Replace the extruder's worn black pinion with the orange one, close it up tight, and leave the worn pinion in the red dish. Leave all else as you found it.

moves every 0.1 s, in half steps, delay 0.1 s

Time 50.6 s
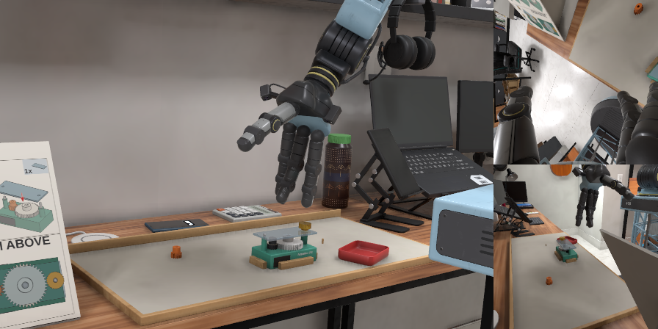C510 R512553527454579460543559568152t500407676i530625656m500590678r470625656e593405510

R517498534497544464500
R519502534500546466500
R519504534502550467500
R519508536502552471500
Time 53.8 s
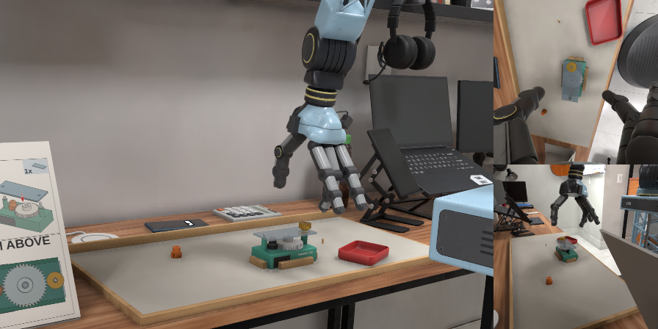C510 R531571566491599511562514423104t500431676i530625656m500559678r470625656e568409495

R504516516493510495500t500509500m500488500
R504516516494510497500t500509500m500488500
R504518516494510497500t500509500m500488500
R506518515494510497500t500509500m500489500e465522511
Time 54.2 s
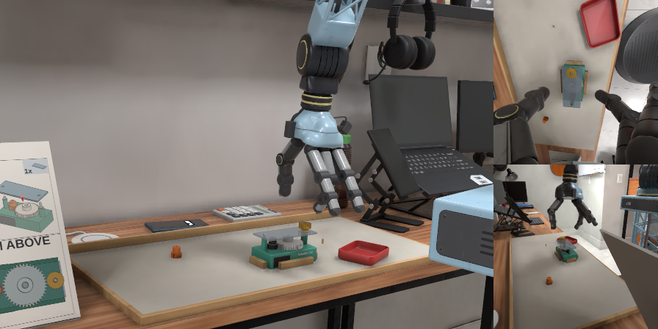C510 R532574569495600507557509418081t500440676i530625656m500545678r470625656e562413498

R504518514496510497500t500509500m500490500e462524505
R502516514496510497500t500509500m500495500e467524506
R506518515496508497500t500510500m500496500e471522512
R504518514496508497500t500511500e476520515
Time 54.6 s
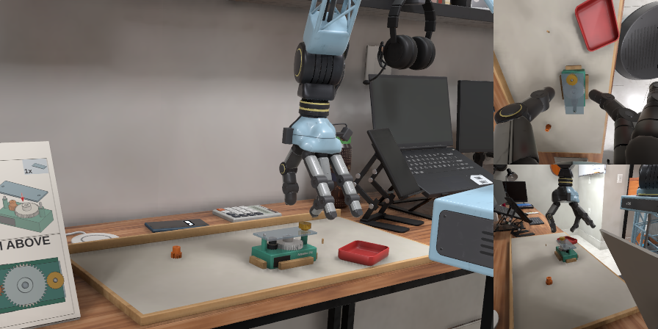C510 R533578572498600503550504414061t500450676i530625656m500535678r470625656e555418500

R504518514496508497500t500512500
R504518514496508499500t500503499i500499501m500495499r500499501
R504518512498506498500t500513497i500495505m500479494r500495505
R501518506500504498500t500503499i500500501m500501500r500500501e476520503
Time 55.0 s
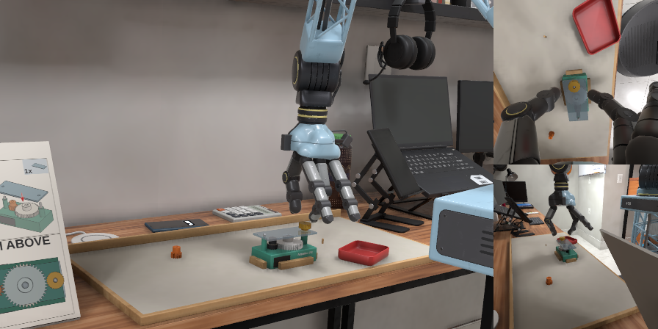C510 R533582575500600500545500411046t500460676i530625657m500530677r470625657e550422504

R500516502t500503500m500501501e473518497
R500514500500502500500t500500501m500511503e479516497
R502512500e488510502
R502510500e494506503
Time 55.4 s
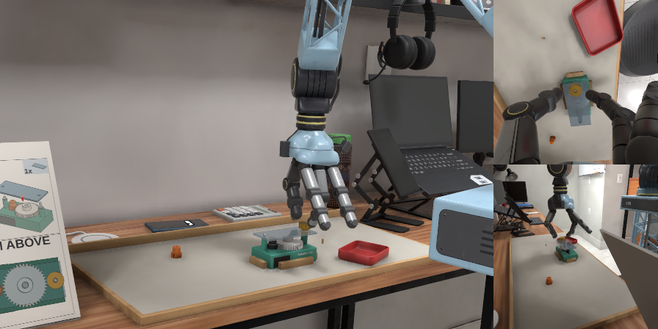C510 R533585576500600499544499410042t500465676i530623658m500531678r470623658e545426504

hold
R500502500
hold
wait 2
R502502500500498500500t500503500m500496500
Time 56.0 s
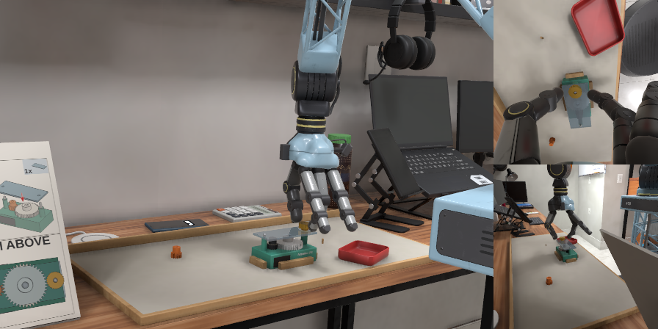C510 R533586576500600499544499410043t500465676i530623658m500532678r470623658e545427504

R502506500t500507500m500493500
R500504500500498500500t500510500m500490500
R500502500500496500500t500511500m500494500
R500500500500496500500t500504500m500495500
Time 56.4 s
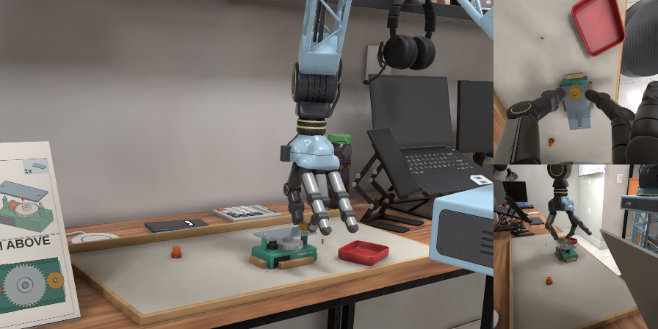C510 R534587576500600499545499411028t500472676i530623658m500524678r470623658e545427505

R500500500500494500500t500505500m500495500
R500500498500490500500t500502499i500501499m500496499r500501499
R502500498500484500500t500505498i500498502m500492497r500498501
R502500500500474500500t500508497i500494505m500487495r500494505
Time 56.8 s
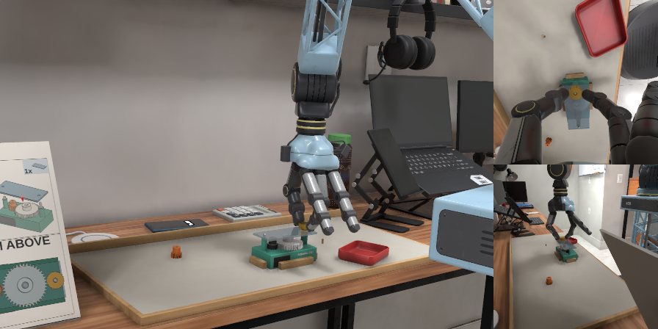C510 R534587576500600500549499413022t500475676i530623658m500521678r470623658e545427505

R500500500500462500500t500509497i500491507r500492507
R500500500500444500500t500510497i500491507m500487495r500493505
R502498502500426500500i500494504r500495504
R502498502500410500500i500498502r500495503
